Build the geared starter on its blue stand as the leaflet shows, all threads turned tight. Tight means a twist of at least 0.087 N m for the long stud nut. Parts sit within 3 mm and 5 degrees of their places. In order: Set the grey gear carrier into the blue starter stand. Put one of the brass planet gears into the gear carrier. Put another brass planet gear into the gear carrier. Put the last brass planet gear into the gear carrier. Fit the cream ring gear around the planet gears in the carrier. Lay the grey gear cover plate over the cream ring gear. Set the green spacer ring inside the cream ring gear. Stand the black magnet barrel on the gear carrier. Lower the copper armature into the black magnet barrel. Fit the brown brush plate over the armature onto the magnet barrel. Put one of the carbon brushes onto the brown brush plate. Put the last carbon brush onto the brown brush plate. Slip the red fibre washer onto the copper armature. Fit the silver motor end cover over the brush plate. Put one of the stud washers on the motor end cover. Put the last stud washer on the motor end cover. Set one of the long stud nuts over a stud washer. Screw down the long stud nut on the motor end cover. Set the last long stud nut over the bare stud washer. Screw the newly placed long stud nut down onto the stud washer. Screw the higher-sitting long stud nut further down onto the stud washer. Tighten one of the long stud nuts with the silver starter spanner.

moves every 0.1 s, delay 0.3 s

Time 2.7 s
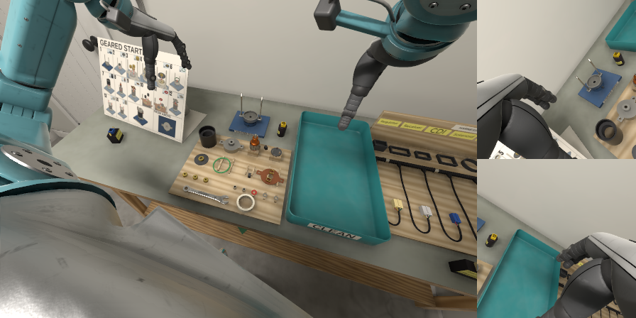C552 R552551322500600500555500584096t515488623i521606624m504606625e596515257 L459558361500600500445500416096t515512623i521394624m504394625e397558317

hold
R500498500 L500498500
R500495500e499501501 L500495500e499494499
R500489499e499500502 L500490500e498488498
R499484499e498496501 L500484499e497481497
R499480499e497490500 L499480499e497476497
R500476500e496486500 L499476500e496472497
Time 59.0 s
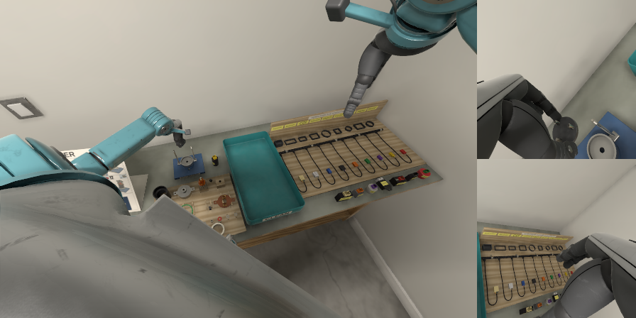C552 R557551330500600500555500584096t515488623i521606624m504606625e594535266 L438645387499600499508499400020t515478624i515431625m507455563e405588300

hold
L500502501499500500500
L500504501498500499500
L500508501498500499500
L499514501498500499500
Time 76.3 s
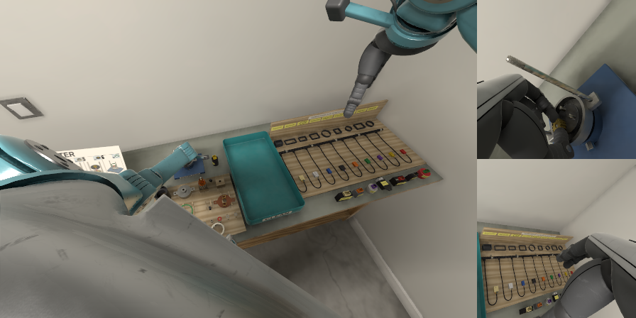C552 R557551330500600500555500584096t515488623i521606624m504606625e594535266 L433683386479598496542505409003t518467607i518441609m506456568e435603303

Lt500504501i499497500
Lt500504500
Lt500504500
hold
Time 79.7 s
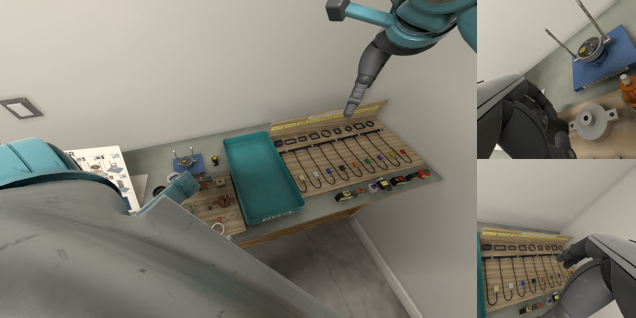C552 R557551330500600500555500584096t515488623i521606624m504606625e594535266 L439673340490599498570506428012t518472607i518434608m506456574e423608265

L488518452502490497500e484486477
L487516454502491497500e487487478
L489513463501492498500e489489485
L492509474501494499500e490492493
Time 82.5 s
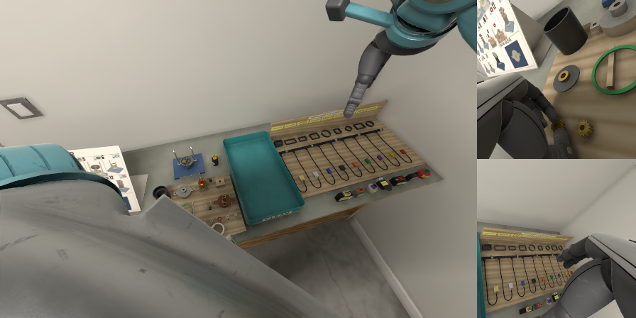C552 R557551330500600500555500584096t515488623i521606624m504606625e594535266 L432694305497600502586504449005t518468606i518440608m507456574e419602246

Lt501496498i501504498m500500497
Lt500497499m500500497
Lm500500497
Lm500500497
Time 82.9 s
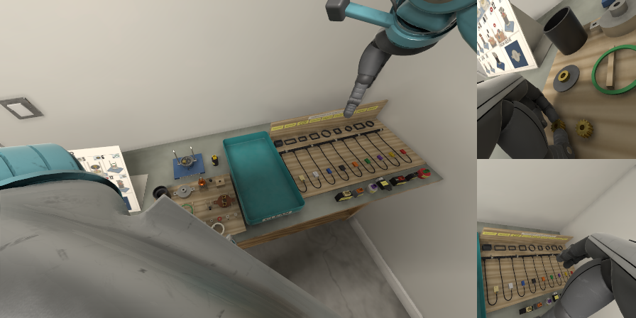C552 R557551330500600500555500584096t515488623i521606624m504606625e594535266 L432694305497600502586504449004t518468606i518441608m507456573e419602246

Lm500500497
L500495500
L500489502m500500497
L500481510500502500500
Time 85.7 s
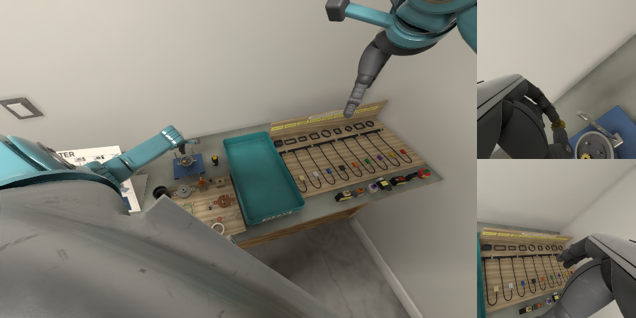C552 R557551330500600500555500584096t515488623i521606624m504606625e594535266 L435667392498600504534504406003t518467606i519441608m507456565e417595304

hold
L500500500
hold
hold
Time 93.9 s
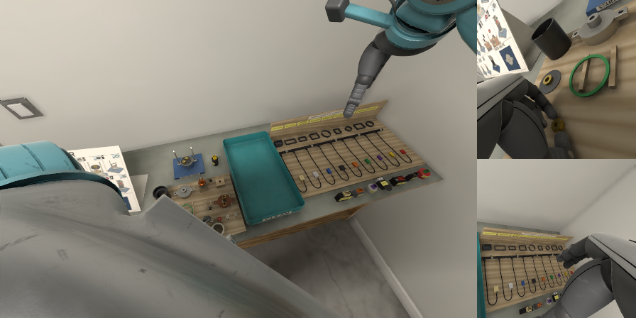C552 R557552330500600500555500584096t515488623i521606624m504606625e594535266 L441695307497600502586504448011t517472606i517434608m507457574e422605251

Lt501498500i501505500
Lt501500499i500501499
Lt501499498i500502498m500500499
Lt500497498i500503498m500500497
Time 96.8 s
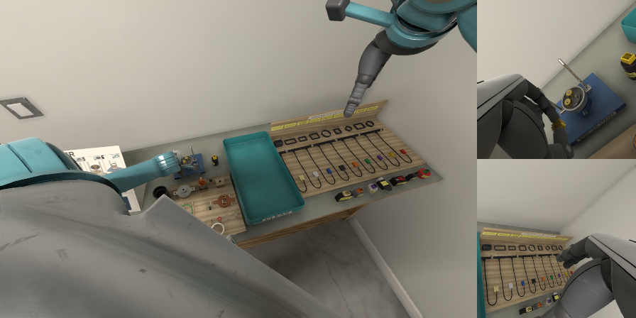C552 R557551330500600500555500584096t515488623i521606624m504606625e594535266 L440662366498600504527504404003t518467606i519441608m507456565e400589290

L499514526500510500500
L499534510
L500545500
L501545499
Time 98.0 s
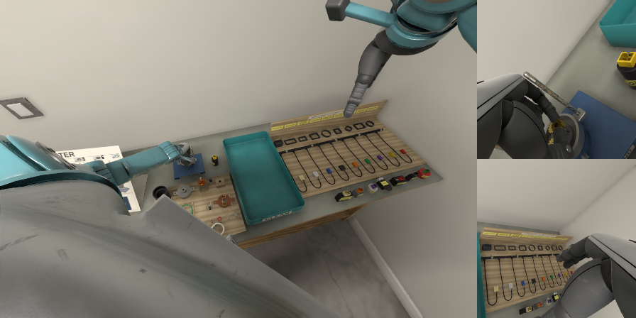C552 R557551330500600500555500584096t515488623i521606624m504606625e593535266 L439679388500600504499504400003t518467606i519441608m507456565e415593305

L500503500
L500505500
L500505500t499499499i500505497
L501503500
L500502501
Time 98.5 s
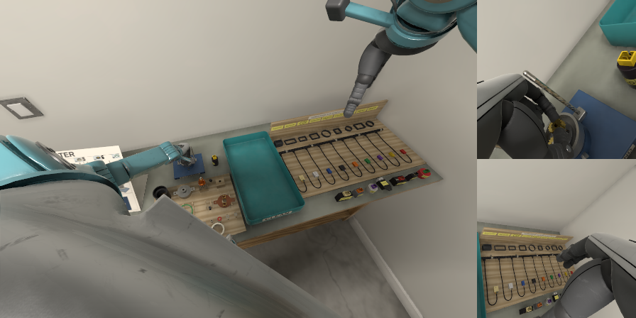C552 R557551330500600500555500584096t515488623i521606624m504606625e594535266 L439680388500600505500505400003t518467606i519441608m507456565e415593305

hold
L499501501
L500501501
L500501501
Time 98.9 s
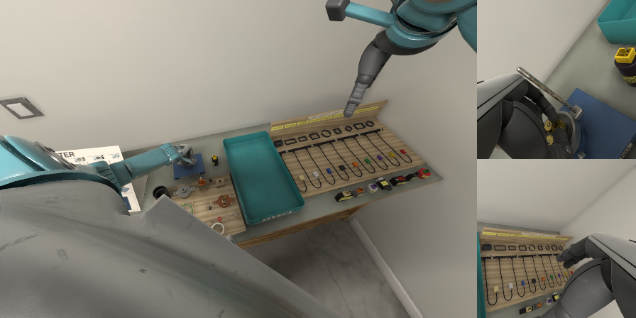C552 R557551330500600500555500584096t515488623i521606624m504606625e594535266 L439681388500600504499504400003t517467606i518442608m507456565e417594305

L500501501
L500501500
L500502500
L500504500
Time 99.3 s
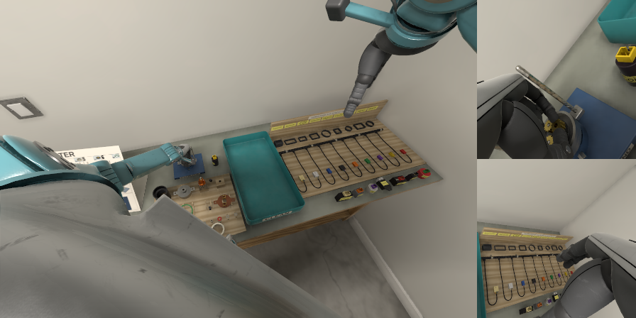C552 R557551330500600500555500584096t515488623i521606624m504606625e594535266 L439682388500600504500504400003t517467606i518442608m507456565e417594305

L501504500
hold
hold
hold
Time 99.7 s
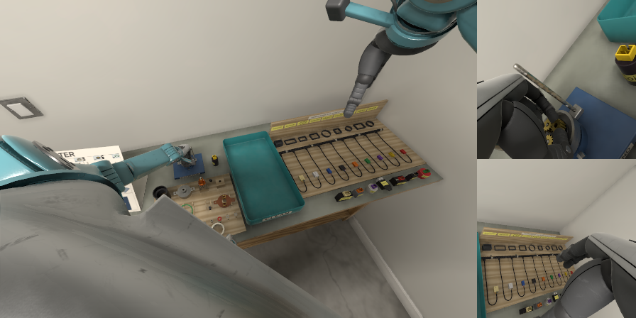C552 R557551330500600500555500584096t515488623i521606624m504606625e594535266 L439683388500600504500504400003t517467606i518442608m507456565e418595306

Lt500499500i500502499
Lt499500500i500501500
Lt500501500i500499500
L500499500t500502500i500498500
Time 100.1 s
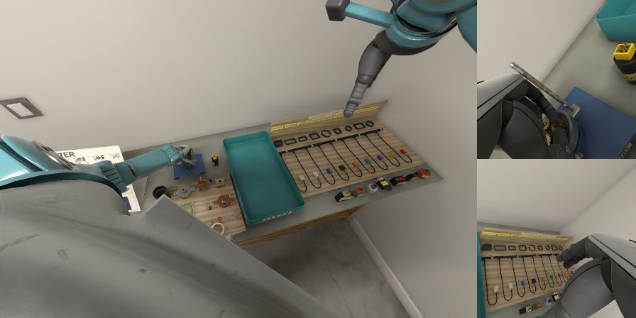C552 R557551330500600500555500584096t515488623i521606624m504606625e594535266 L439683388500600505500505400003t517467606i518442608m507456565e419595306

Lt501503500i500498499
L500498500t500504501i500497500
L500495500t500502500
L500489500t500500499i499497500m500501505
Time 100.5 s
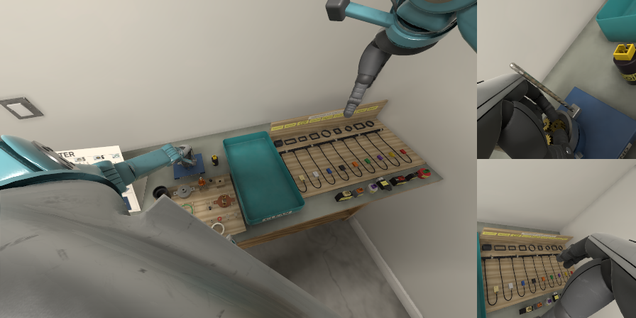C552 R557551330500600500555500584096t515488623i521606624m504606625e594535266 L439683388500600504500504400006t517469607i518440608m507456565e419595306

L500480500t500499499m500501507e483489500
L499470500m500501507
L499459500m499500505
L500452500
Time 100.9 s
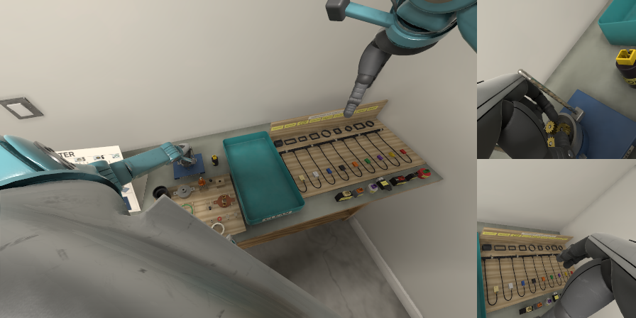C552 R557551330500600500555500584096t515488623i521606624m504606625e593535266 L439680388500600505500505400009t517471607i518437608m507456567e417594305

L501457500
L501468500m500500501
L500483500
L500494500
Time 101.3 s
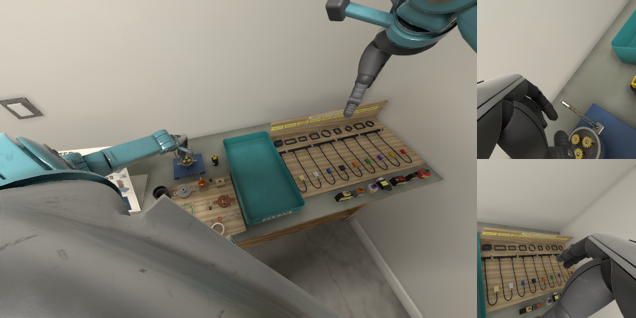C552 R557551330500600500555500584096t515488623i521606624m504606625e594535266 L439662388500600505500505400009t517471606i518436608m506457573e406586305

hold
hold
hold
Lt500500501i500499502m500500501
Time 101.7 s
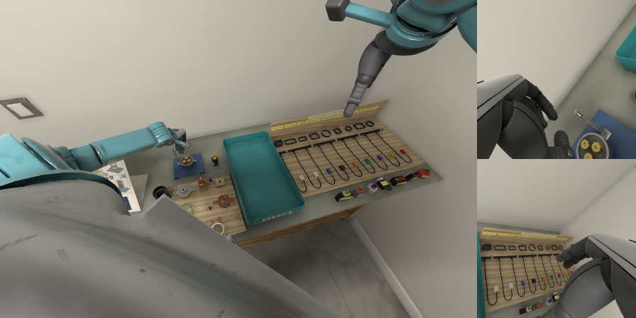C552 R557551330500600500555500584096t515488623i521606624m504606625e594535266 L439656388500600504500504400009t517471606i518436608m506457574e402581305

Lt501507509i499491511m500499512
Lt501521517i501476517m499485535
Lt500531517i504465514m499463547
Lt498532509i504471506m500442539
Lt498523500i506483499m501455518
Lt498512498m501472503
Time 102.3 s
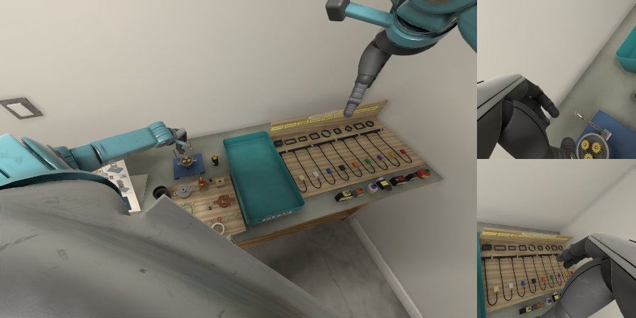C552 R557551330500600500555500584096t515488623i521606624m504606625e594535266 L439656388500600504500504400032t518483619i517419623m505453597e402581305

Li503497499m501487499
hold
hold
hold
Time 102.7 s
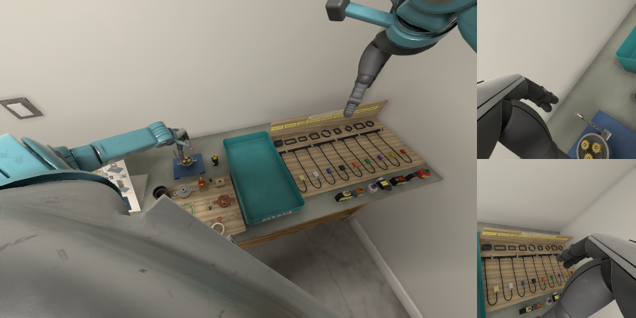C552 R557551330500600500555500584096t515488623i521606624m504606625e594535266 L439656388500600504500504400096t516511623i523398625m506400625e402581305

hold
L500489500t500495501i500506500m500506500
L502480496500501500500t500490501i500511500m500511500
L509482482500505501500t500487501i500512500m500512500
L516493467499510501500t500487500i500511500m500512500
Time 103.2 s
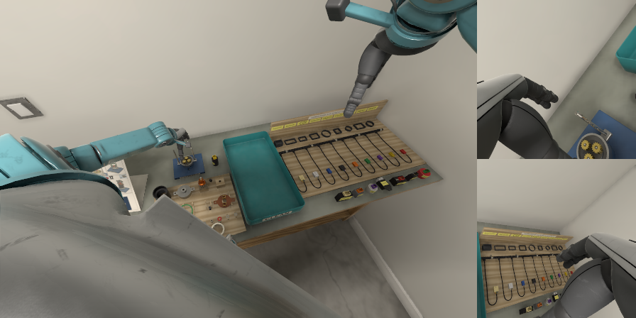C552 R557551330500600500555500584096t515488623i521606624m504606625e594535266 L439656388500600504500504400096t515512623i524396625m506394625e402581305

L521505458499512500500t500494500i500506500m500505500e487492488
L523514455499513500500t499495500i500505500m500505500
L523519454499513500500t500497500i500501500m500501500
L523520454499513500500t500493500i500502500m500503500
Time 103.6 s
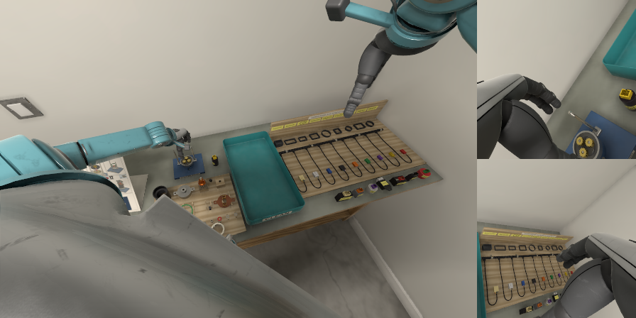C552 R557551330500600500555500584096t515488623i521606624m504606625e594535266 L444650379499600504490504401073t516497624i524410625m506408625e396576303

L523520454499513500500t500499500i500501500m500501500
L523519454499513500500t500496500i500503500m500503500
L523519454499513500500t500502500i500499500m500502500
L523519454499513500500i500499500
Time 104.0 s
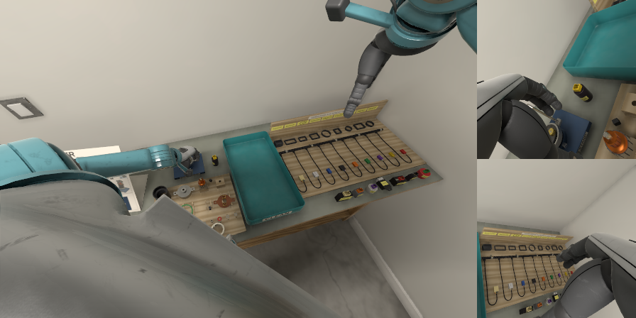C552 R557551330500600500555500584096t515488623i521606624m504606625e594535266 L454658360500600503472503404065t515492624i524413625m506411625e394578297

L523519454499513500500t500502500
L523519454499513500500
L523519454499513500500e506512487
L523519454499514500500e507512487
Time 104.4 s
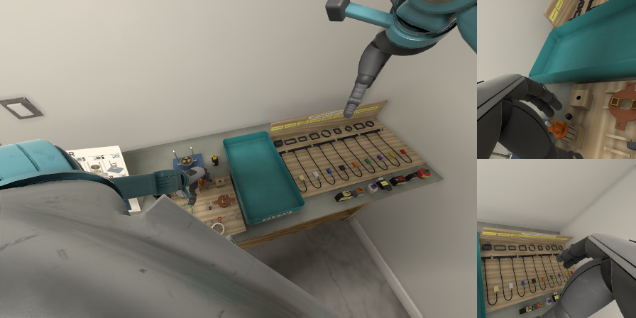C552 R557551330500600500555500584096t515488623i521606624m504606625e594535266 L463666341500600502454502411064t515493624i524413625m506413625e395583288

L523519455499513500500
L521518457499512500500
L517514465499510501500
L513510475499507500500
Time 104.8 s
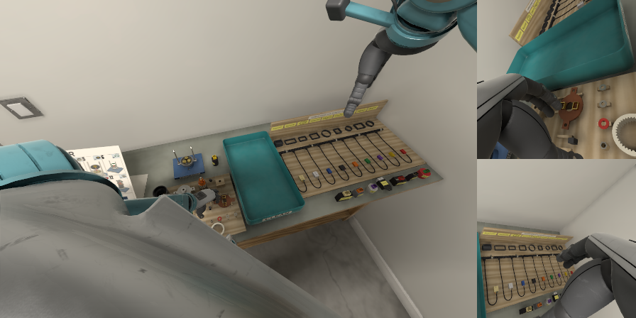C552 R557551330500600500555500584096t515488623i521606624m504606625e593535266 L473674321500600501438501422065t515493624i524413625m506413625e397589282

L507505487499504500500
hold
hold
hold
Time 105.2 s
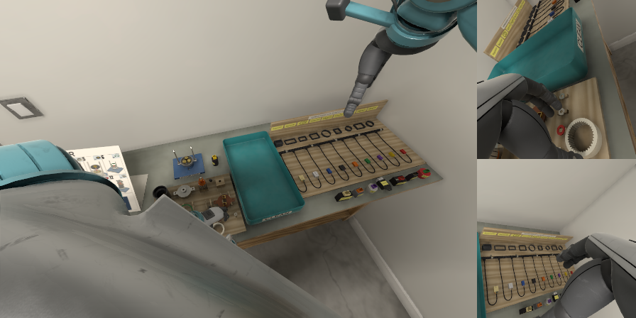C552 R557551330500600500555500584096t515488623i521606624m504606625e593535266 L480679308500600500429500430065t515493624i524413625m506413625e401594276

hold
L500508501
L500516501
L501520500
L501518500
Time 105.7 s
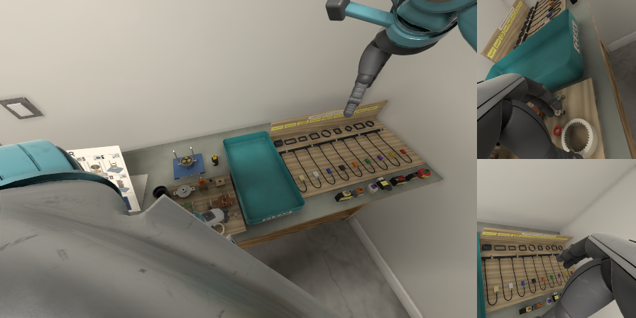C552 R557551330500600500555500584096t515488623i521606624m504606625e593535266 L480679308500600500428500431065t515493624i524413625m506413625e401594276

L500514500
L499509500
L500505501
hold
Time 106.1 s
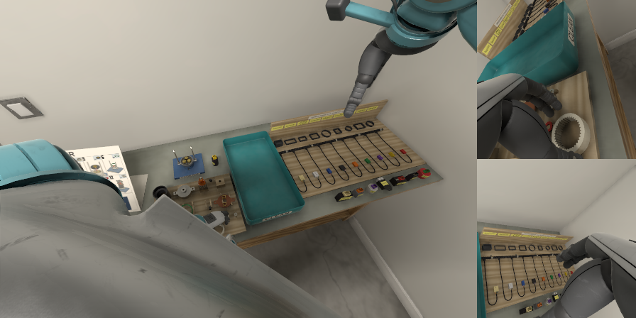C552 R557551330500600500555500584096t515488623i521606624m504606625e593535266 L480686308500600500428500430065t515493624i524413625m506413625e405597274

L500500500
hold
hold
Lt500495500i500506500m500505500
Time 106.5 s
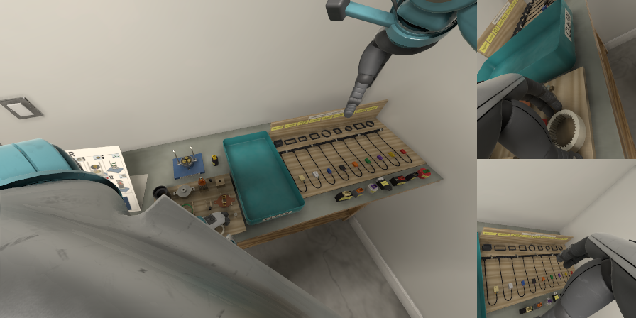C552 R557551330500600500555500584096t515488623i521606624m504606625e593535266 L480689308500600500428500430065t515493624i524413625m506413625e406598273

hold
Lm500505500
Lt500496500i500505500m500505500
Lt500496500i500505500m500505500
Lt500496500i500505500m500505500
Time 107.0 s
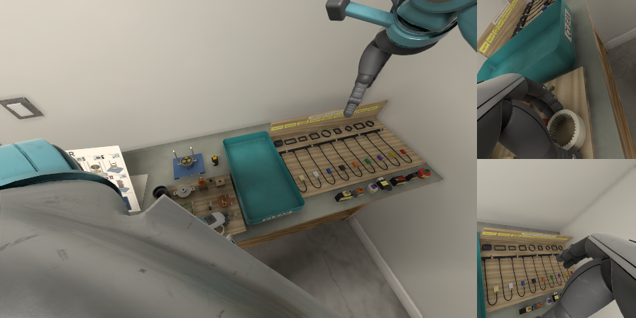C552 R557551330500600500555500584096t515488623i521606624m504606625e593535266 L480689308500600500428500430056t515489624i524418625m506417625e406598273

Lt500501500i500501500m500505500
Lt500499500m500501500
Lt500495500i500502500m500501500
Lt500489499i500504500m500502499
Lt500488499i500505500m500504499
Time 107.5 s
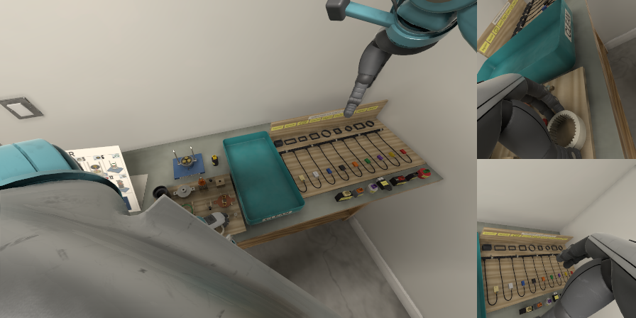C552 R557551330500600500555500584096t515488623i521606624m504606625e593535266 L480689308500600500428500430050t515488625i524422625m506423626e406598273

hold
Lt501489499i499507499m500507499
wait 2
L500494500
L499487501
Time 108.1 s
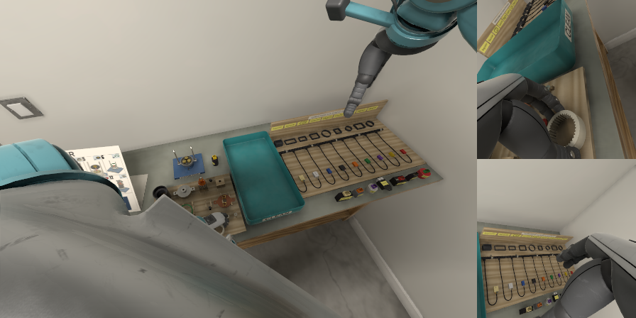C552 R557551330500600500555500584096t515488623i521606624m504606625e593535266 L480689308500600500428500430047t515485625i524423626m506423626e406598273

L497474506500498500500
L493465513500495500500e483483513
L486467526500490500500
L479474538500486500500
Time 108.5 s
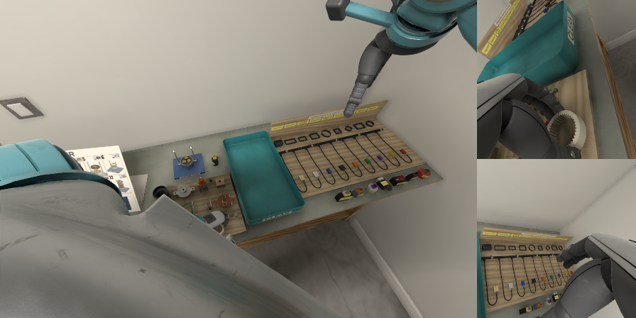C552 R557551330500600500555500584096t515488623i521606624m504606625e593535266 L479685308500600500428500430047t515486625i524423625m506423626e405597274

L476479545500483500500
L475481547500482500500
L475482548500482500500
L475482547500482500500
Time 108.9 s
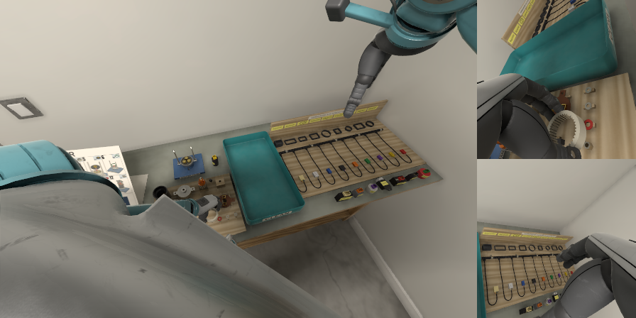C552 R557551330500600500555500584096t515488623i521606624m504606625e594535266 L473672320500600500440500420047t515486625i524423625m506423626e398590279

L475482547500482501500e496489518
L474482547500482501500e498489519
L475481548501482500500e500491518
L475481547501482500500
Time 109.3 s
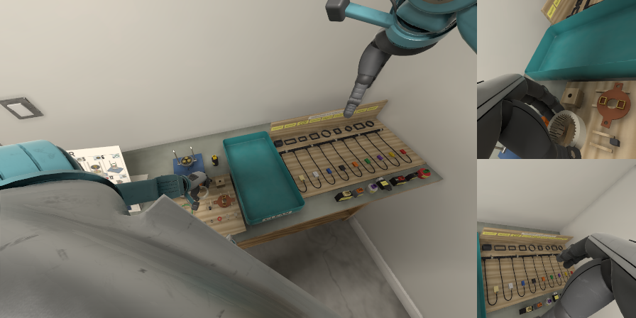C552 R557551330500600500555500584096t515488623i521606624m504606625e594535266 L462665340500600499463499407047t515486625i524423625m506423626e395586285

L475481547500483500500
L475481547500483501500
L475481547500482501500
L475483546500482500500
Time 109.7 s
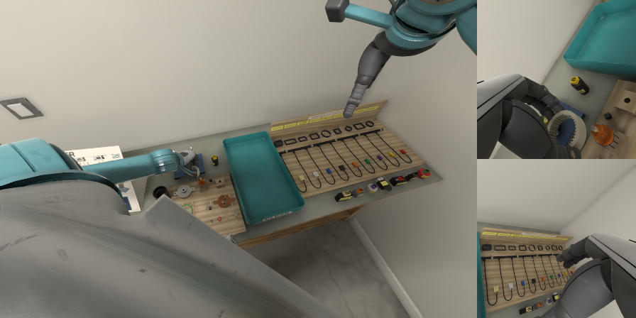C552 R557552330500600500555500584096t515488623i521606624m504606625e594535266 L452657360500600499488499401047t515486625i524423625m506423626e395582293

L475488545500483500500
L477497541501484500500
L486517526501490501500
L495536510
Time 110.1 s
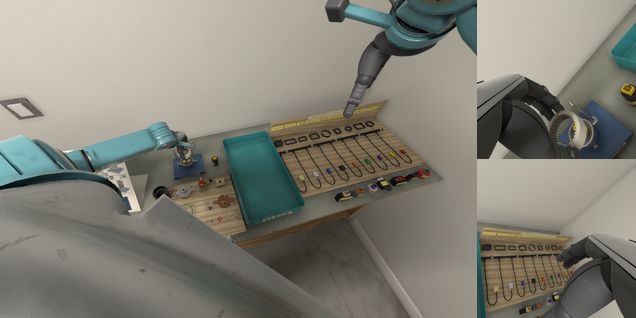C552 R557552330500600500555500584096t515488623i521606624m504606625e594535266 L441650379500600499514499401047t515486625i524423625m506423626e398581300

L500546501
L501545499501500500500
L501539499
L501530499
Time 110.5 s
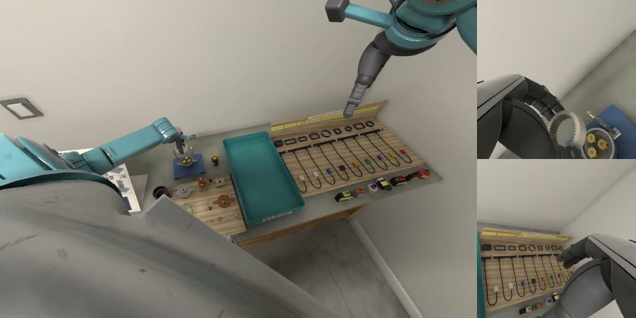C552 R557552330500600500555500584096t515488623i521606624m504606625e594535266 L436659389500600499526499403047t515486625i524423625m506423626e406586305

L500517499
hold
hold
hold
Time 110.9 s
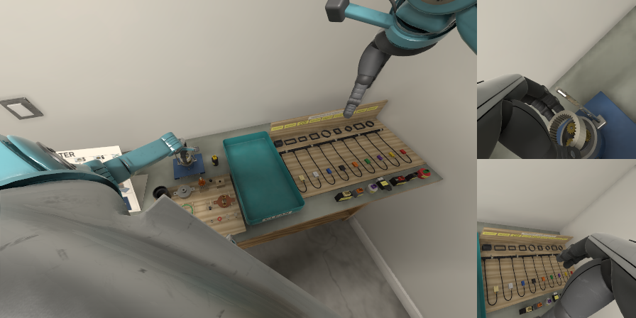C552 R557552330500600500555500584096t515488623i521606624m504606625e594535266 L436673388500600499526499403047t515486625i524423625m506423626e415593304

L500501500
L500503501
L501504501499500501500
L500505500
L501505500
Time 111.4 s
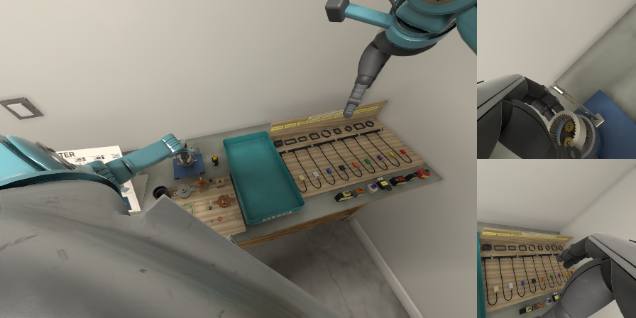C552 R557552330500600500555500584096t515488623i521606624m504606625e594535266 L436674388500600500526500403047t515486625i524423625m506423626e416594304

L500505500
L500505500
L500505500
L500505500
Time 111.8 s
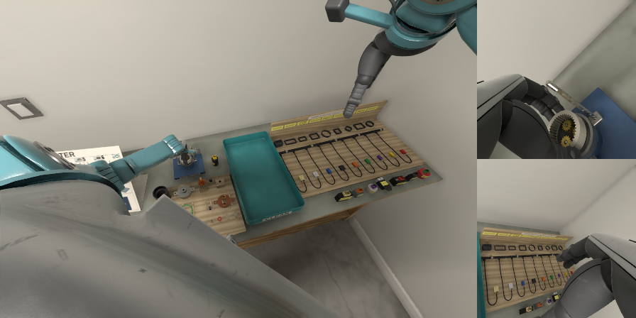C552 R557552330500600500555500584096t515488623i521606624m504606625e594535266 L436676388499600499526499403047t515486625i524423625m506423626e418595305

L500504500
L500504500
hold
hold
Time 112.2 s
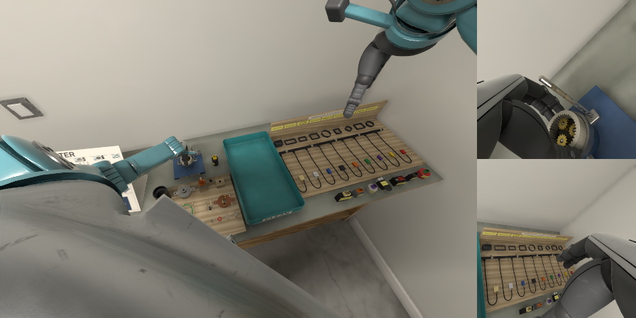C552 R557552330500600500555500584096t515488623i521606624m504606625e594535266 L437678389499600499526499403047t515486625i524423625m506424626e419595305

L500500500
hold
hold
hold
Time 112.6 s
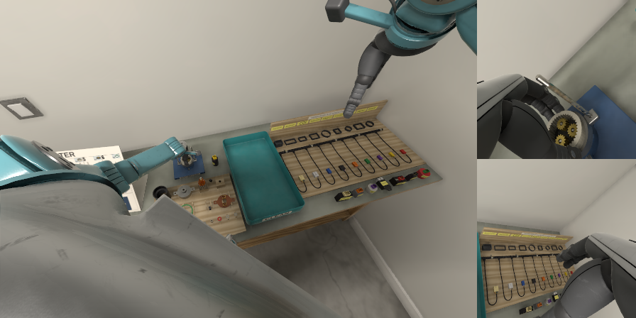C552 R557552330500600500555500584096t515488623i521606624m504606625e593535266 L437679389499600499526499403047t516486625i524423625m506424625e420596306

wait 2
L499500500t500493499i500503499m500503499
Lt500499500i500501500m500501500
Lt500501500i500499500m500499500
Lt500501500i500498500m500498500
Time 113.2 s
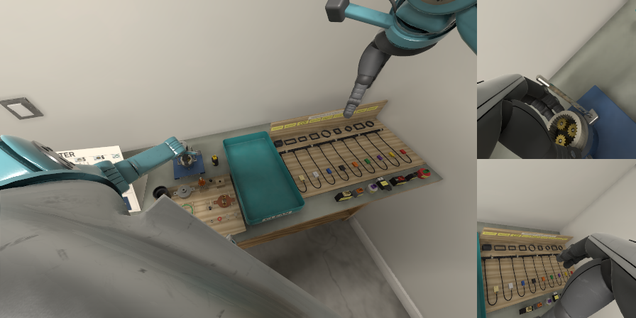C552 R557552330500600500555500584096t515488623i521606624m504606625e594535266 L437679389499600499526499403047t516486625i524423625m506424625e420596306

L500500499t500502500i500498500m500498500
L500499499t500502500i500497500m500497500
L500494500t500505500i500494500m500494500
L500488500t500503500
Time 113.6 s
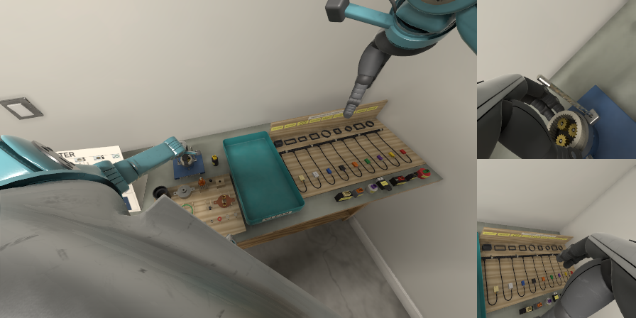C552 R557552330500600500555500584096t515488623i521606624m504606625e594535266 L437678389499600499526499403050t516488625i524422625m506422625e420595305

L500478500t499501500
L500469500
L500459501
L500455500
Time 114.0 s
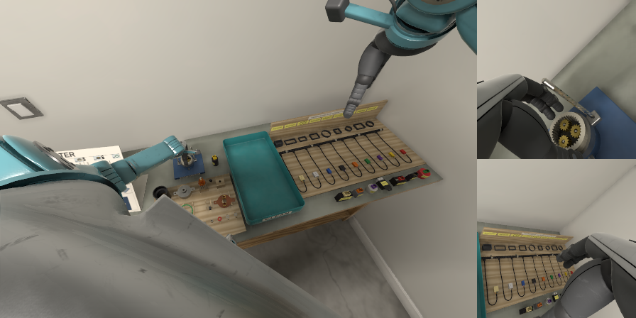C552 R557552330500600500555500584096t515488623i521606624m504606625e594535266 L437676388499600499526499403059t516491625i524417625m506417625e418595305

L500461500
L500472500
L501485500
hold
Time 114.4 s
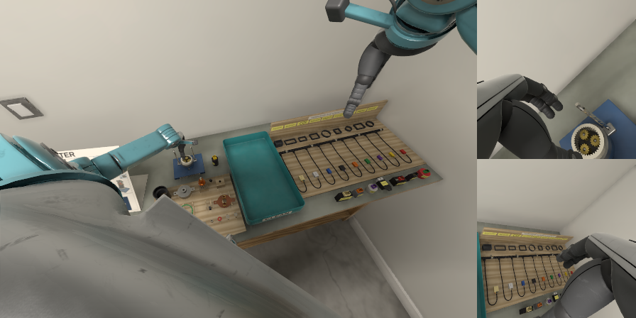C552 R557552330500600500555500584096t515488623i521606624m504606625e594535266 L436660389499600499526500403060t515491625i524415625m506416625e409589304

L500500500
hold
hold
L500500500500503501500t500495500i500506500m500506500
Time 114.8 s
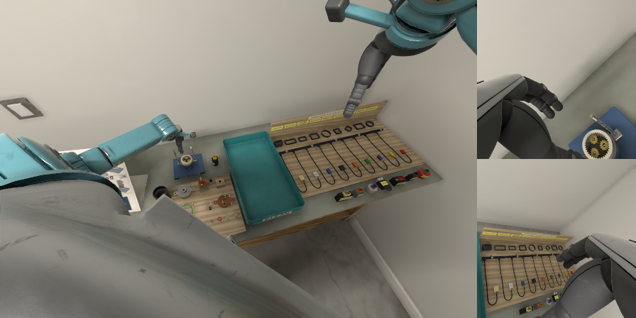C552 R557552330500600500555500584096t515488623i521606624m504606625e594535266 L437653388499600499526499403060t515491625i524415625m506416625e406586304

L500500500500506500500t500489500i500512500m500511500
L500500500500507500500t500488500i500512500m500512500
L499500501500507500500t500499500i500501500m500501500
L500500500500508500500t500496499i499502500m500502499
L500500500500508500500t500499500i500503500m500503500
